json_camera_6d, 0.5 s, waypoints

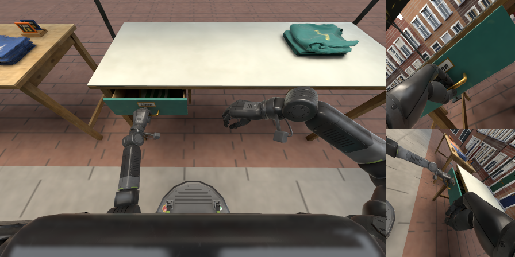R 144 -14 504, -16 42 89, -90 -44 5, 3, tips 15 38 125, 21 56 125, 4 56 126, -13 57 122, -27 59 109. L -256 -82 758, 0 -19 98, -1 98 19, 0, tips 16 -37 124, 22 -50 125, 5 -50 123, -12 -51 121, -27 -51 108. Base. Head 0 54. Camera 1292, 0 -50 -87
{"right": {"position": [0.144, -0.014, 0.504], "rotation": [-0.415, 0.791, -0.449, -0.896, -0.442, 0.051], "gripper": 0.003, "thumb": [0.015, 0.038, 0.125], "index": [0.021, 0.056, 0.125], "middle": [0.004, 0.056, 0.126], "ring": [-0.013, 0.057, 0.122], "little": [-0.027, 0.059, 0.109]}, "left": {"position": [-0.256, -0.082, 0.758], "rotation": [1.000, 0.013, 0.004, -0.013, 0.983, 0.185], "gripper": 0.000, "thumb": [0.016, -0.037, 0.124], "index": [0.022, -0.050, 0.125], "middle": [0.005, -0.050, 0.123], "ring": [-0.012, -0.051, 0.121], "little": [-0.027, -0.051, 0.108]}, "base": [0.000, 0.000, 0.000], "head": [0.001, 0.942]}

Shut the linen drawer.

{"right": {"position": [0.144, -0.014, 0.505], "rotation": [-0.415, 0.791, -0.449, -0.896, -0.441, 0.052], "gripper": 0.003, "thumb": [0.015, 0.038, 0.125], "index": [0.021, 0.056, 0.126], "middle": [0.004, 0.056, 0.126], "ring": [-0.013, 0.057, 0.122], "little": [-0.027, 0.059, 0.109]}, "left": {"position": [-0.255, -0.118, 0.774], "rotation": [1.000, 0.004, 0.000, -0.004, 0.979, 0.204], "gripper": 0.000, "thumb": [0.020, -0.068, 0.109], "index": [0.020, -0.038, 0.120], "middle": [0.005, -0.048, 0.122], "ring": [-0.012, -0.049, 0.120], "little": [-0.027, -0.049, 0.108]}, "base": [0.000, 0.000, 0.000], "head": [-0.001, 0.941]}
